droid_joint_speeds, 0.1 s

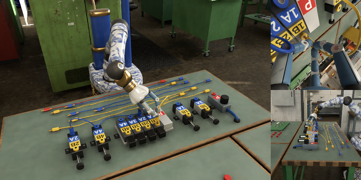R joints 0 40 -24 74 64 65 -82, 705 -8 107, 45 53 -72, 61 41 68, 7, tips 0 -17 146, 5 -1 142, -13 3 145. Torso joints 430. Base. Camera 1383 -368 701, -79 31 -53, 39 92 -3

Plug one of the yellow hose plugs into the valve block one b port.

[0.00, 0.02, 0.01, 0.02, 0.01, -0.03, -0.03, 1.00, 0.000, 0.000, 0.000, 0.000, 0.000, 0.000, 0.000, 0.000, 0.000, 0.000, 0.000, 0.000, 0.00]
